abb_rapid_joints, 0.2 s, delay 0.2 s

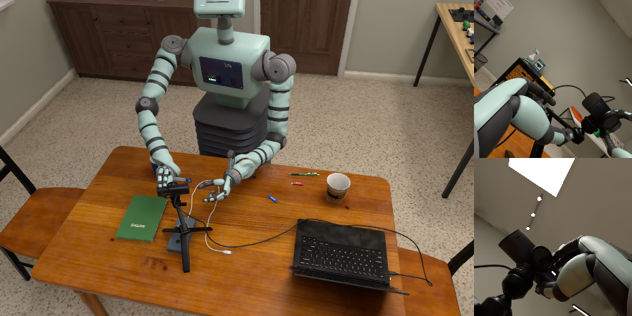R joints 77 15 -87 49 83 76 -46, 688 53 319, 90 45 1, -2 1 100, 28, tips 12 16 104, 17 57 105, 4 57 105. L joints 22 7 -3 98 17 -20 94, 619 152 264, 66 -75 10, -75 -66 -1, 30, tips 13 -10 104, 13 -68 105, 5 -37 62. Torso joints 265. Base. Camera 1270 565 1151, -66 -29 -69, -37 93 -4
T_ROB_R: MoveAbsJ [76.7,15.4,-86.9,48.7,82.8,76.1,-45.8], vmax, fine, tool0;
T_ROB_R: g_MoveTo 28.5;
T_ROB_R: Set_thumb [12.1,16.2,104.3];
T_ROB_R: Set_index [17.4,57.1,104.8];
T_ROB_R: Set_middle [3.6,57.3,105.2];
T_ROB_L: MoveAbsJ [22.2,6.6,-2.5,97.8,17.5,-20.3,94.0], vmax, fine, tool0;
T_ROB_L: g_MoveTo 29.8;
T_ROB_L: Set_thumb [12.9,-9.9,104.3];
T_ROB_L: Set_index [12.8,-68.1,105.5];
T_ROB_L: Set_middle [5.4,-36.5,62.4];
Set_torso [264.9];
Set_base [0.0,0.0,0.0];

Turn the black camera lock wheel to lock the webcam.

T_ROB_R: MoveAbsJ [76.6,15.5,-86.9,48.8,82.9,75.9,-45.8], vmax, fine, tool0;
T_ROB_R: g_MoveTo 13.4;
T_ROB_R: Set_thumb [15.4,48.9,92.4];
T_ROB_R: Set_index [16.6,37.3,97.9];
T_ROB_R: Set_middle [3.5,45.2,100.2];
T_ROB_L: MoveAbsJ [26.4,-5.2,1.4,95.4,1.1,-22.4,98.8], vmax, fine, tool0;
T_ROB_L: g_MoveTo 30.0;
T_ROB_L: Set_thumb [12.9,-9.7,104.3];
T_ROB_L: Set_index [12.7,-68.3,105.5];
T_ROB_L: Set_middle [5.4,-37.2,62.4];
Set_base [0.0,-0.1,0.0];
